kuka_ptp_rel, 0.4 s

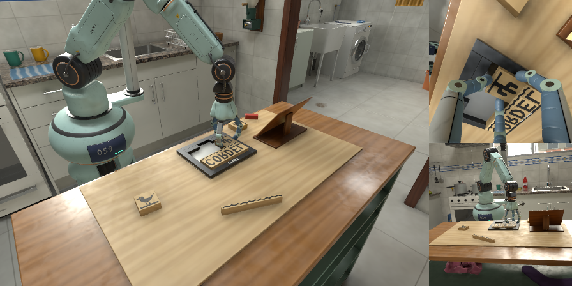R joints -37 34 99 -8 40 42, 397 312 41, 1 0 -100, 100 2 1, 52, tips 0 -25 146, 34 19 147, -34 18 147. Torso joints 269. Base. Camera 954 -209 496, -65 55 -53, 66 75 -2

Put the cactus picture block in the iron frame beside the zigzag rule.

GRIP(63.2)
SET_thumb({thumb_x 0.0, thumb_y -13.4, thumb_z 0.9})
SET_index({index_x 14.2, index_y 6.6, index_z 1.2})
SET_middle({middle_x -14.8, middle_y 5.3, middle_z 2.1})
